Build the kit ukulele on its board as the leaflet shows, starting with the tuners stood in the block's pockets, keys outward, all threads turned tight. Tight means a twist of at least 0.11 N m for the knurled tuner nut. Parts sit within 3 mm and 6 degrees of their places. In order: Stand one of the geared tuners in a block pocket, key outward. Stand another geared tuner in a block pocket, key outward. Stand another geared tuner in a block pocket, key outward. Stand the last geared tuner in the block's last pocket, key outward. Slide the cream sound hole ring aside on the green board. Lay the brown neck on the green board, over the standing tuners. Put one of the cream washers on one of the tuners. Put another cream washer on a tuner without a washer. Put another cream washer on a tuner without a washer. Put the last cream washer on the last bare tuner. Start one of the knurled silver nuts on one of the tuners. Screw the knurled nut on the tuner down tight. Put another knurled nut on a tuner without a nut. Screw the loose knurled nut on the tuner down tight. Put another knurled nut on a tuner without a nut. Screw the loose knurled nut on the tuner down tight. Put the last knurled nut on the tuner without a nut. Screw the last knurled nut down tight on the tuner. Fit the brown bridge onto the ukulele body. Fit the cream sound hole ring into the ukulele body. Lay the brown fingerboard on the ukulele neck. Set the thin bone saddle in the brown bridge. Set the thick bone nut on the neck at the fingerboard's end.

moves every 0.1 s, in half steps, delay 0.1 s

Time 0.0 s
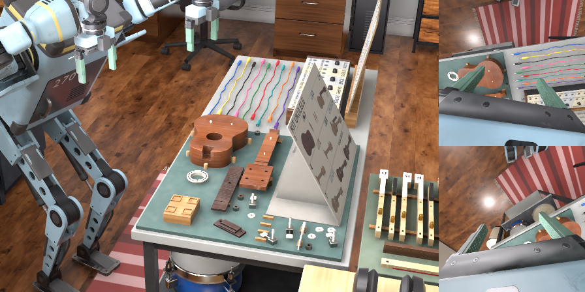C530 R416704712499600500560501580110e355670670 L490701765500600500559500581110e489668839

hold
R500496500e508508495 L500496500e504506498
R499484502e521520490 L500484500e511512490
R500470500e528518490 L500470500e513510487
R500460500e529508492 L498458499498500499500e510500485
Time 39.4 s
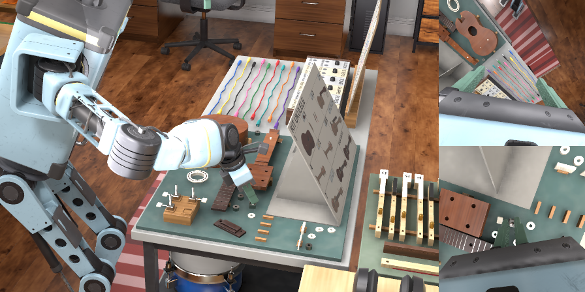C530 R524759637540591511526500404006e456686574 L488668768500600500461500592110e452643828

hold
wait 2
R498470499500512500500
R493440496502528501500
R468438484502558504500
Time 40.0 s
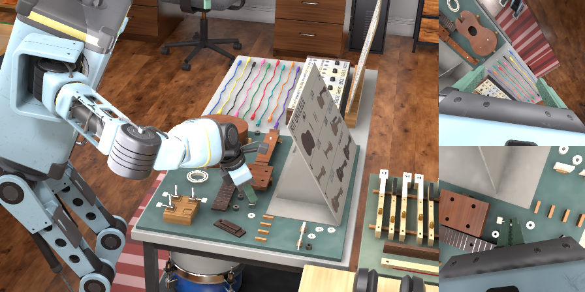C530 R524757636540591509523500403004e456685573 L488668768500600500461500592110e452643828

R439456472504584505500
R417478466503598507500
R407494463503600509500
R404502461503600509500
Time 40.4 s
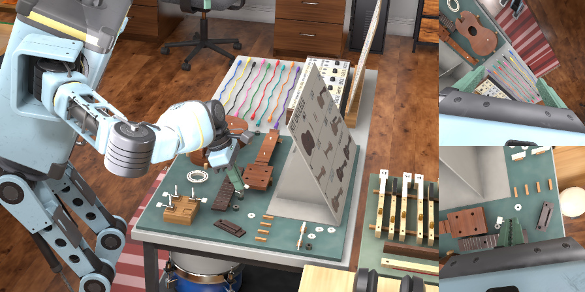C530 R513747631537592489468502405004e454684571 L488668768500600500461500592110e452643828

R402504463502598511500e492504495
R403504466500596512500e493500493
R408506469500590512500e487504491
R430508479501568510500
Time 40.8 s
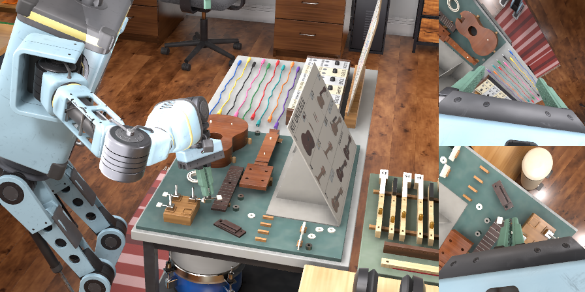C530 R492747623516594470413499451004e451685570 L488668768500600500461500592110e452644828

R455508488500544507500
R480506494500522504500
R494502498
hold
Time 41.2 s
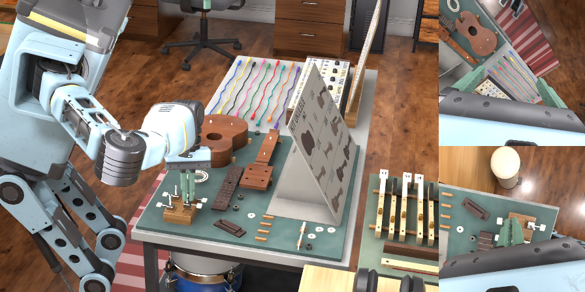C530 R481748620500594467401495486004e449686568 L488668768500600500461500592110e452643828

hold
R499510502499504497500
R499518502500510496500
R499518502
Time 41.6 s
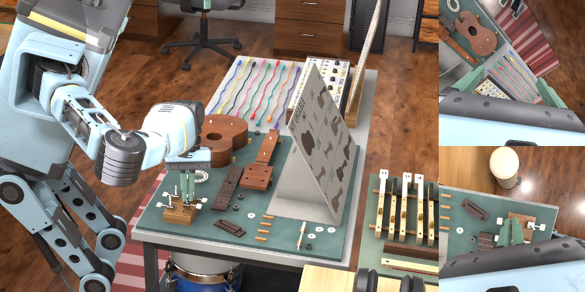C530 R481749620500594467401495487004e449687569 L488668768500600500461500592110e452643828

R500510500501504498500
R502506497
R503504492498500499500
R502504494487500494500
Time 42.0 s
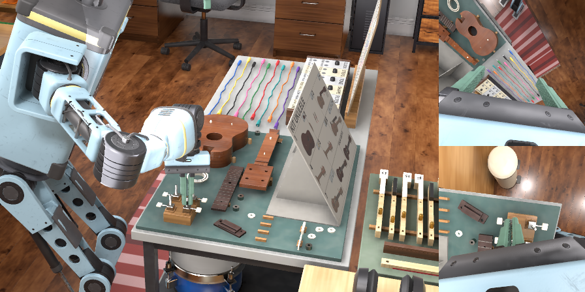C530 R481751620500595468400497491004e449688569 L488668768500600500461500592110e452643828

R499504502479500489500
R498504503484500492500
R498506503
hold
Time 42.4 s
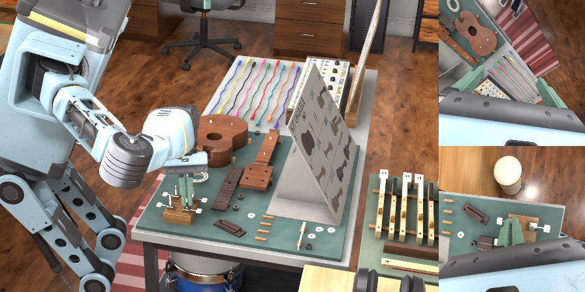C530 R481752620505591458400501491004e452690571 L488668768500600500461500592110e452643828

hold
hold
R500504500500500500511
hold
hold
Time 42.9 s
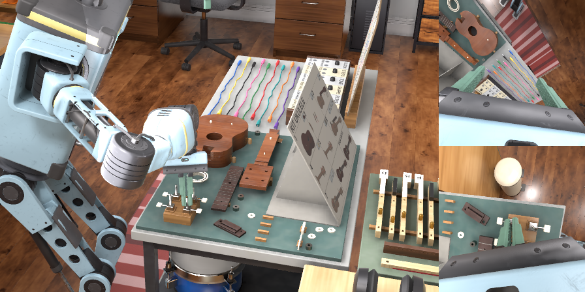C530 R481752620505590457400502491009e453690572 L488668768500600500461500592110e452643828

hold
hold
hold
R500474500
R500448507503498499500
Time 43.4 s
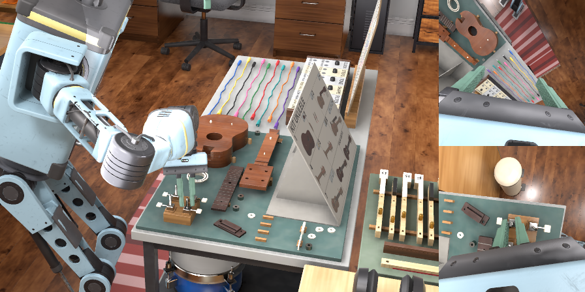C530 R481752620505590457400501491015e452690572 L488668768500600500461500592110e452643828

R503444543511494502500e522474510
R509456582520492506500e546484532
R515476612525490509500e560500551
R517496628526488507500e565514566
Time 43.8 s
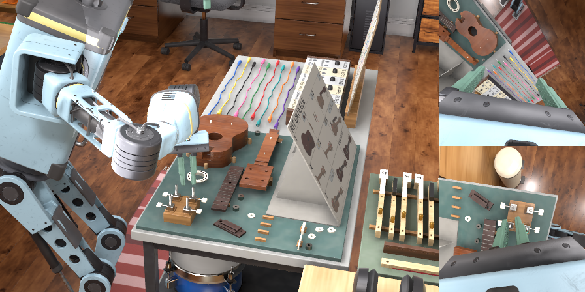C530 R482741632505594467401500487015e457686574 L488668768500600500461500592110e452644828

R518508631527488506500e561522571
R516520627527488506500e552530570
R515546612527490506500e534542558
R513566590526490505500
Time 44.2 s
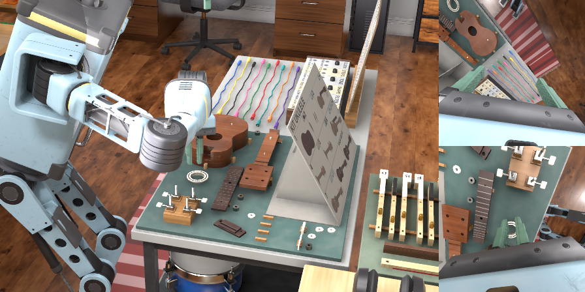C530 R485744660501599486402498478015e470691590 L488668768500600500461500592110e452644828

R508566558519492503500
R503548528513496501500
R501526510507498500500
hold
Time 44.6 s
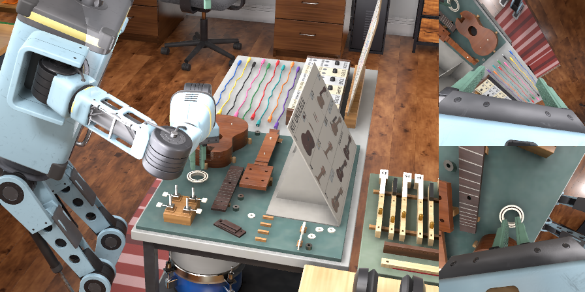C530 R487756671499600499404498474015e472699596 L488668768500600500461500592110e452644828

hold
hold
R501500498500500500540
R500500500500500500540
R500500500500500500540
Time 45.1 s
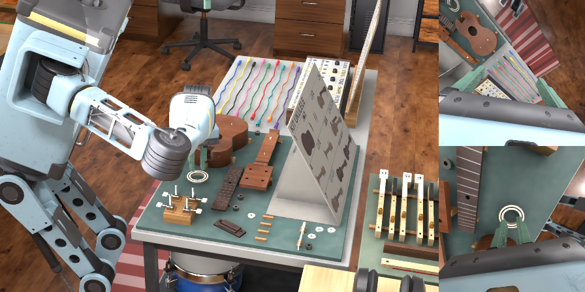C530 R487757671499600499404499473028e471700596 L488668768500600500461500592110e452644828

R500500500500500500537
hold
hold
hold
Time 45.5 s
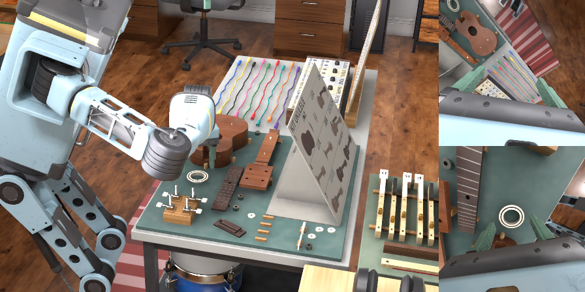C530 R487757671499600499404499473072e471700596 L488668768500600500461500592110e452644828

hold
R500510500
R500526500
R500532500
R500526500
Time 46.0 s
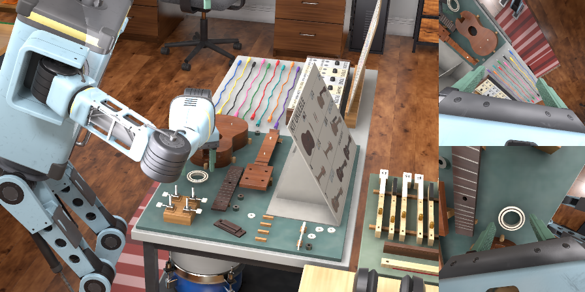C530 R487760671499600499404499473072e471701596 L488668768500600500461500592110e452644828

R500514500
R500506500
hold
hold
R500500500501500498460
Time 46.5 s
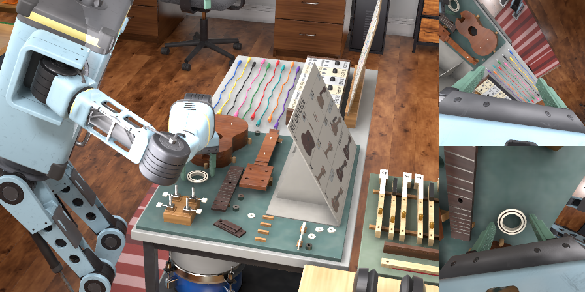C530 R487763671499600499404499473072e470703596 L488668768500600500461500592110e452644828

R500500500501500498460
R500500500500500500460
R500500500500500500490
R500500500500500500490
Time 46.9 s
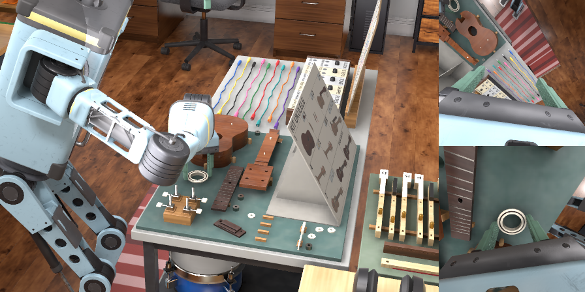C530 R487763671499600500404499473059e470703596 L488668768500600500461500592110e452644828

R500500500500500500490
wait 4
R488482504500484500500
R473468509500464500500
R454484513498446499500e509484504
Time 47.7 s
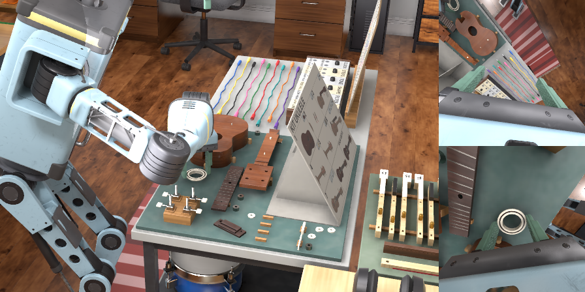C530 R485760671500600500406500465058e470703596 L488668768500600500461500592110e452644828

R443508515498438499500e506496509
R451516513500450500500e503504509
R467512510501466503500
R483506504
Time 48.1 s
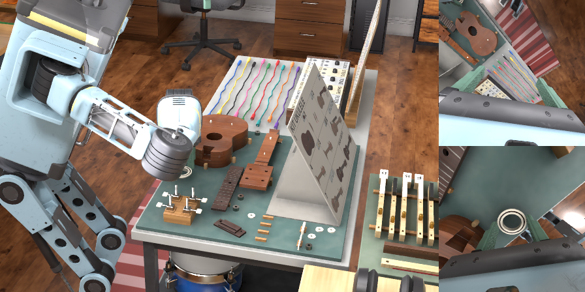C530 R475761674500600499427500432058e472701597 L488668768500600500461500592110e452643828

R494500501500496500500
R500500500
hold
hold
hold
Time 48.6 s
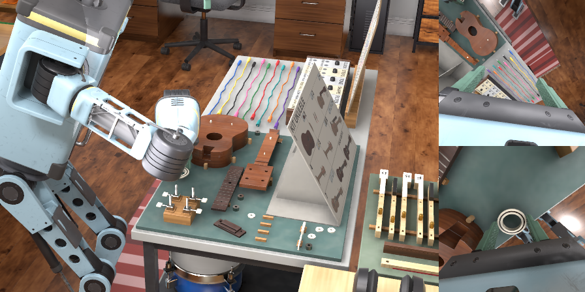C530 R473762674500600499430499429058e472702598 L488668768500600500461500592110e452644828

R500504500
R500510500
hold
hold
hold
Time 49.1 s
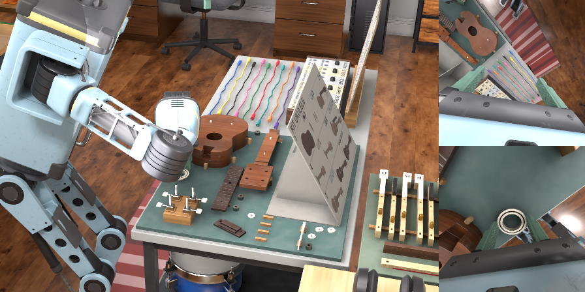C530 R473763674500600499430499429058e471702598 L488668768500600500461500592110e452644828

R500500500500500500511
hold
hold
hold
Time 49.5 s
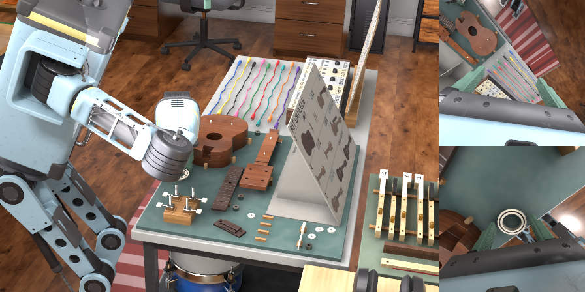C530 R473763674500600499430499429069e471702598 L488668768500600500461500592110e452644828

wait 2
R502468501500490500500
R508434503500474500500
R532424513500450500500
R559434526500428500500
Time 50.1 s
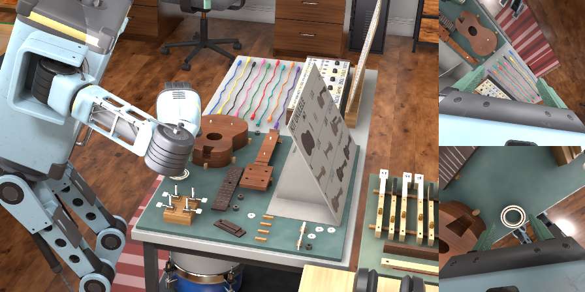C530 R475754675500600499440499420069e473698598 L488668768500600500461500592110e452644828

R585458538500416500500
R598484544500414500500
R601498546500416500500e530476560
R604500546498414499500
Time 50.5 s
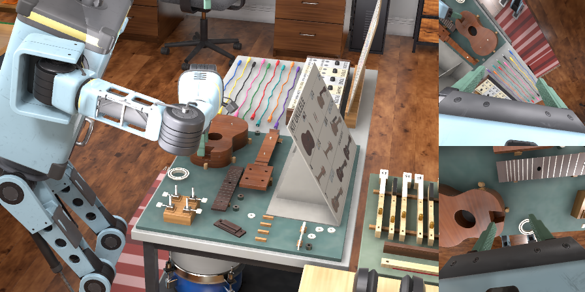C530 R493747683499600499497499400069e479690606 L488668768500600500461500592110e452644828

R602500545499416497500
R600502544501418498500
R599502543501420498500
R596502543501422498500
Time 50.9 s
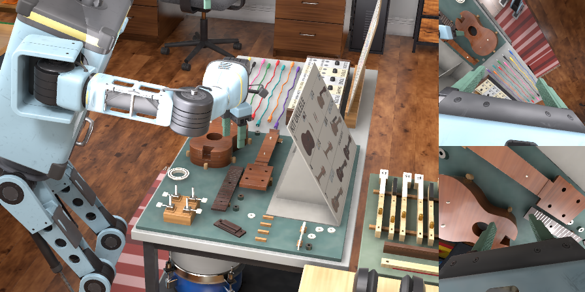C530 R515746693499600499556500417069e485686621 L488668768500600500461500592110e452644828

R588508540501426498500
R583514537501430498500
R570520528498440499500
R547526519499456497500
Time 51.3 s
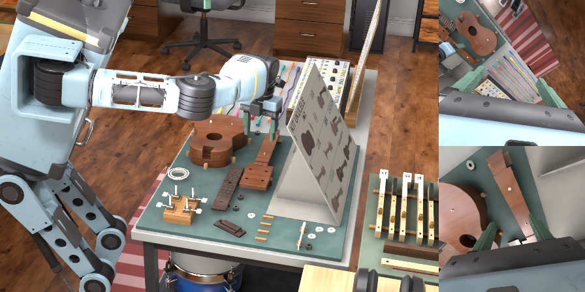C530 R533748702499600500590501457069e486685640 L488668768500600500461500592110e452644828

R526524512501470498500
R511516502
hold
hold
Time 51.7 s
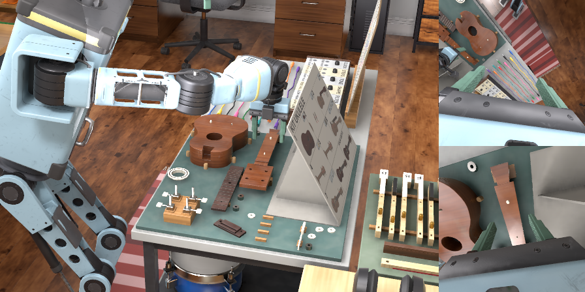C530 R538752704499600500597501475069e485687650 L488668768500600500461500592110e452644828

R500500500
R500504500500500500483
R502516501
R502528501
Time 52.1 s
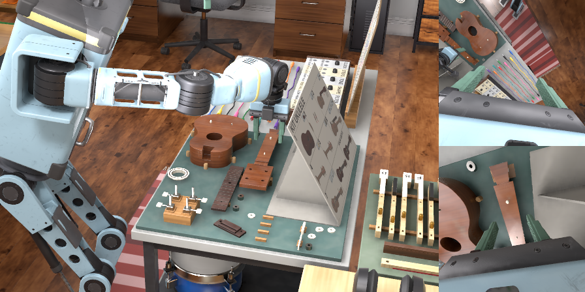C530 R538753704499600500597501475054e485687650 L488668768500600500461500592110e452644828

R500532500
R500528500
R499524502
R499516502
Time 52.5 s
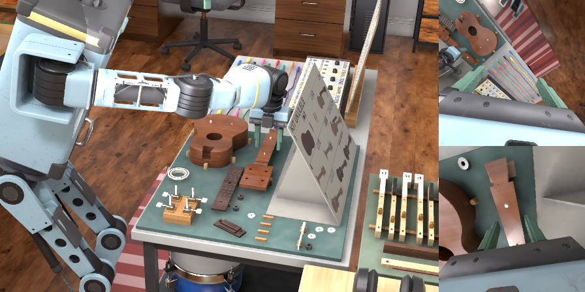C530 R539759705499600500597501475052e484690652 L488668768500600500461500592110e452644828

hold
hold
hold
R501500498500500500460
R501500498500500500460
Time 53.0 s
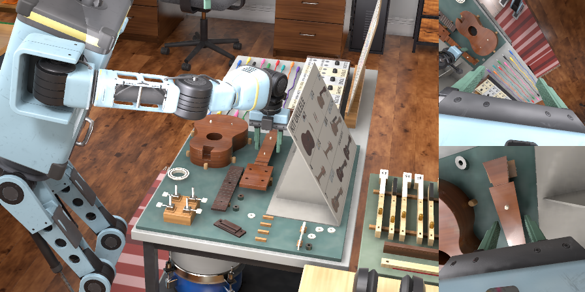C530 R538760705499600500597501475052e484692653 L488668768500600500461500592110e452644828

R500500500500500500460
R500500500500500500490
R500500500500500500490
R500500500500500500490
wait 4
R500466500
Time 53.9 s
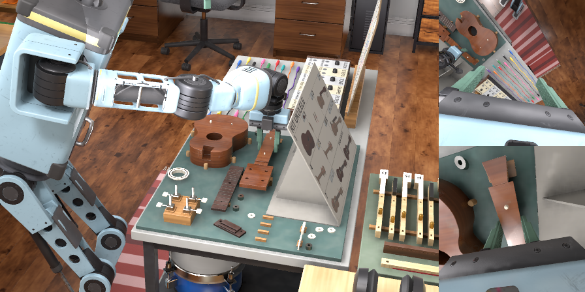C530 R538760705499600500597501475037e484692653 L488668768500600500461500592110e452644828

R495428497
R479404484
R459406471
R441426459
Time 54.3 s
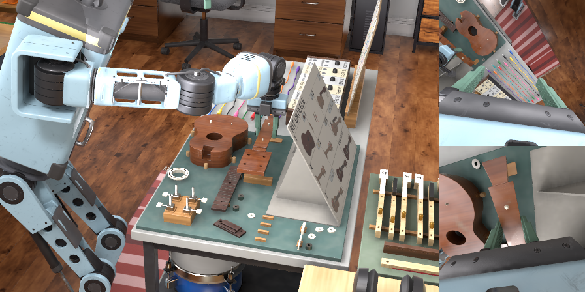C530 R537748703500600500597500475037e486685646 L488668768500600500461500592110e452644828

R426458449
R415480440
R403492432
R395498427
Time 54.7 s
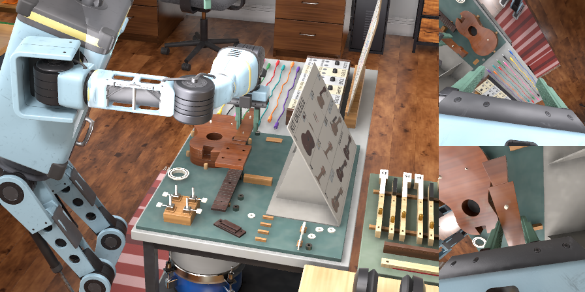C530 R519737691500600500597500475037e486680625 L488668768500600500461500592110e452644828

R393502426
R398510429
R403526432
R422536447e465514439
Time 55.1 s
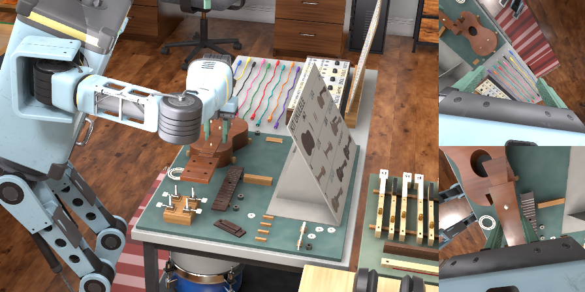C530 R497738675500600500597500475037e479681602 L488668768500600500461500592110e452644828

R451540468e478512467
R478532486e490512486
R492516495
hold
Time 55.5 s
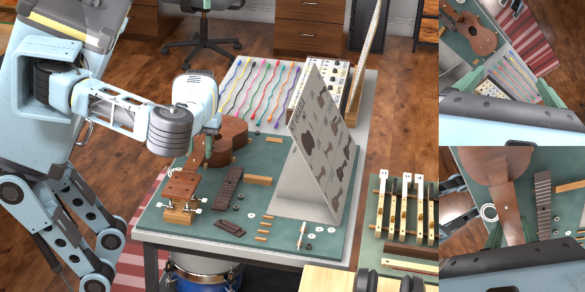C530 R488745668499600500597501475037e474684593 L488668768500600500461500592110e452644828

hold
R502506501
R502514501
R500514500
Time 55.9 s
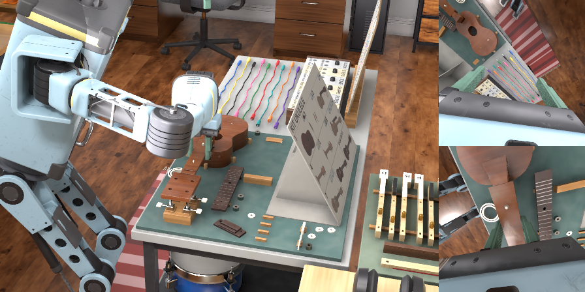C530 R488746668499600500597501475037e474684593 L488668768500600500461500592110e452644828

R500512500498500499500
R500510500
R500510500
R500506500
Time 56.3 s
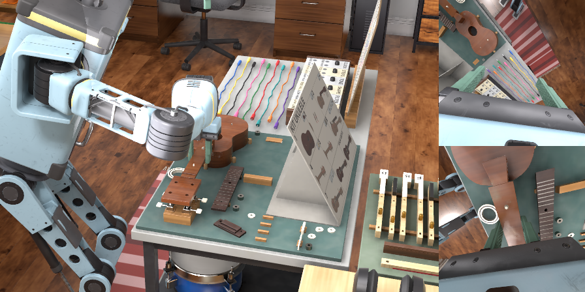C530 R488749668500600499597500475037e474686594 L488668768500600500461500592110e452644828

hold
hold
R500508500
R500516500
R499520502
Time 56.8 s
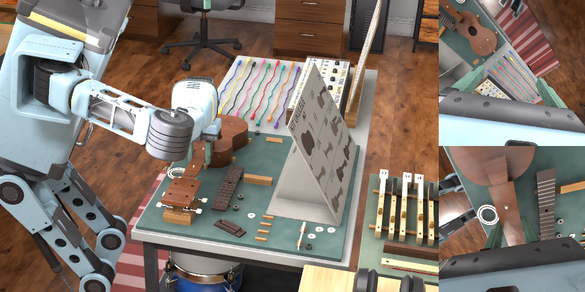C530 R488750668500600499597500475037e474687594 L488668768500600500461500592110e452644828

R499520502
R500518500
R501514498
R500508500
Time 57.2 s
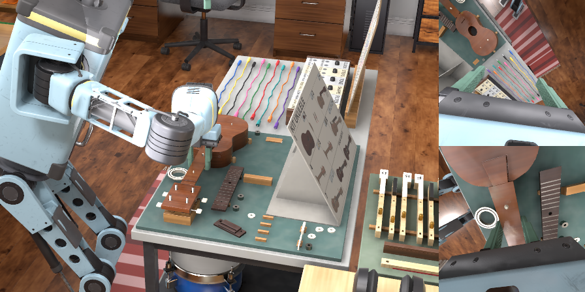C530 R488754669500600499597500475037e473689594 L488668768500600500461500592110e452644828

hold
hold
R500504500500500500510
hold
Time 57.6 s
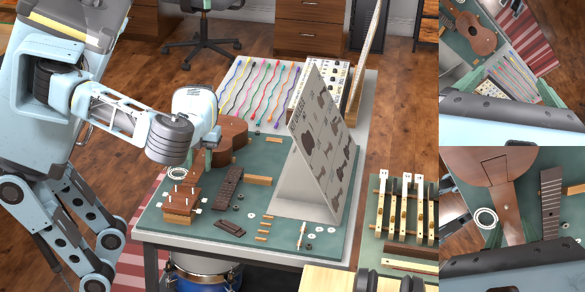C530 R488755669500600499597500475038e473690594 L488668768500600500461500592110e452644828

hold
hold
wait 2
R500472500500502500500
R503446495500504500500
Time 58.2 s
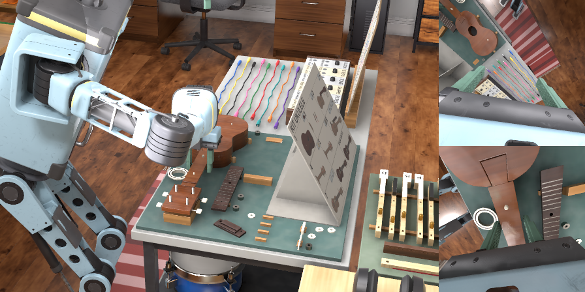C530 R488756669500600499597500475047e473690594 L488668768500600500461500592110e452644828

R526452467500516500500
R549476436500528500500
R562492419500534500500
R564500415500534500500
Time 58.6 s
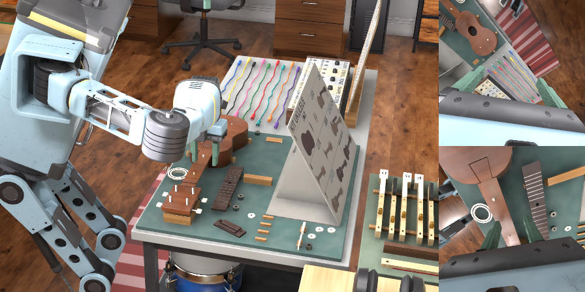C530 R494747662500600499593500463047e471685589 L488668768500600500461500592110e452644828

R563502417500534500500e473490468
R565502418500534500500e479490474
R565506418500534500500e483496482
R562516419500534500500e487502487
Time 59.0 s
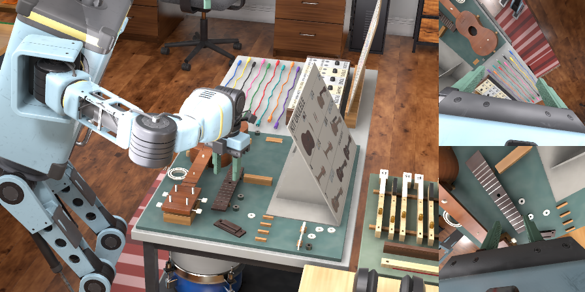C530 R508747644499600500580500441047e465683581 L488668768500600500461500592110e452644828

R557532427498534499500
R545550441498530499500
R529548462500522500500
R515534481500514500500
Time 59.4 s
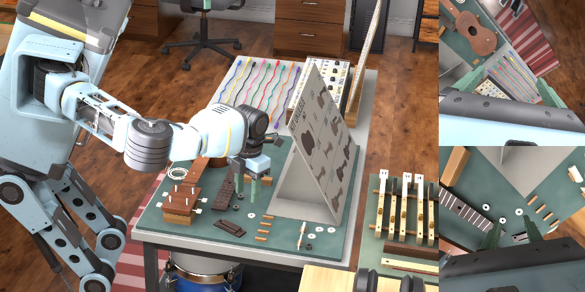C530 R520754628499600499563500423047e463686580 L488668768500600500461500592110e452644828

R504518493498508499500
hold
hold
hold
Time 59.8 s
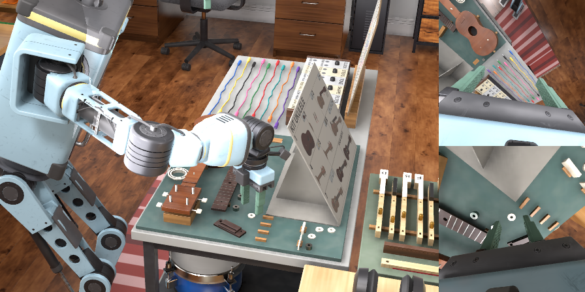C530 R522758626499600499558500418047e463688580 L488668768500600500461500592110e452644828

R500518500500500500482
R500534500
R499534502
R502522501
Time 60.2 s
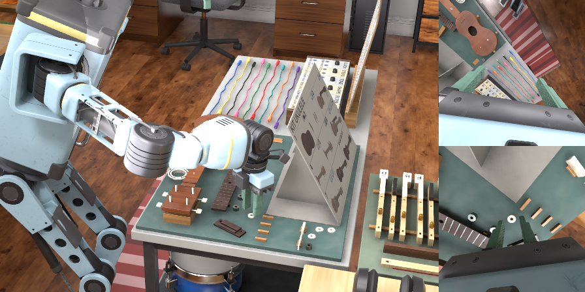C530 R522762626499600499558500418029e463689581 L488668768500600500461500592110e452644828

hold
hold
hold
R500502500500500500471
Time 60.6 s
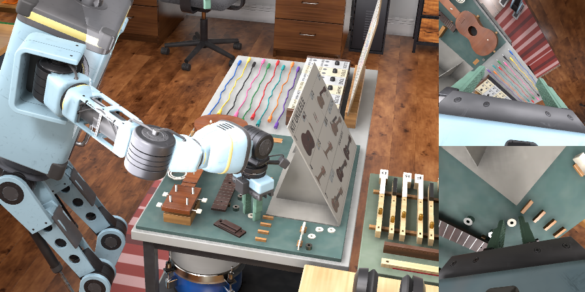C530 R522765626499600499558500418029e463691581 L488668768500600500461500592110e452644828

hold
hold
hold
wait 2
R482472498
